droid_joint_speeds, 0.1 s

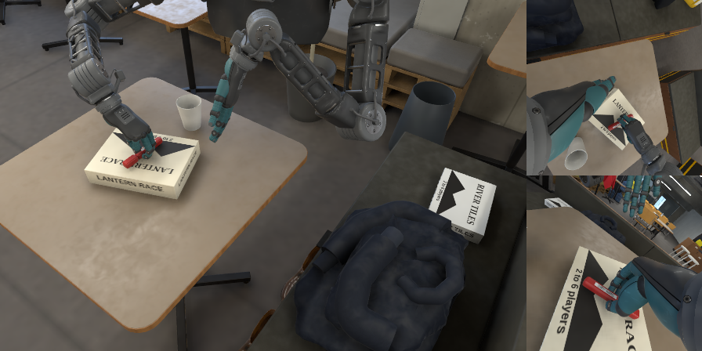R joints -17 64 2 127 84 -62 -40, 368 -275 765, 0 1 -100, 40 92 0, 13, tips 16 32 124, 23 61 125, 6 60 125, -10 43 56. L joints 34 10 -49 133 37 -101 155, 360 -115 949, 8 -95 -32, -39 -32 86, 29, tips 55 -104 74, 27 -144 97, 4 -153 102, -18 -145 97. Torso joints 229. Base. Camera 1094 186 1507, -68 -13 -72, -19 98 0

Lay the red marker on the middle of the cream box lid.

[0.00, 0.00, 0.00, 0.00, 0.00, 0.00, 0.00, 0.84, -0.004, -0.041, 0.006, 0.001, 0.032, 0.004, -0.002, 0.026, 0.005, 0.000, -0.010, 0.000, 0.00, 0.00, 0.00, 0.00, 0.00, 0.00, 0.00, 0.70, 0.000, 0.000, 0.000, 0.000, 0.000, 0.000, 0.000, 0.000, 0.000, 0.000, 0.000, 0.000, 0.000, 0.000, 0.000, 0.00]
